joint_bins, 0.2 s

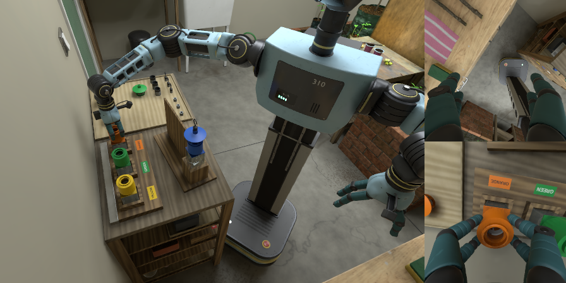R joints 34 84 -49 73 -90 74 103, 392 -601 953, 0 0 -100, 44 90 0, 38, tips 19 -27 130, 19 27 130, -19 27 131, -19 -27 130. L joints 91 80 -72 133 -77 103 -36, 341 277 1153, 0 0 -100, 0 -100 0, 112, tips 19 66 131, 19 -66 131, -19 -66 131, -19 66 131. Torso joints 801. Base. Camera 812 89 1708, -59 -33 -74, -54 84 5

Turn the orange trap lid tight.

128 128 128 128 128 128 128 81 128 117 131 127 146 134 127 146 134 127 110 134 128 128 128 128 128 128 128 255 128 128 128 128 128 128 128 128 128 128 128 128 128 128 128 128
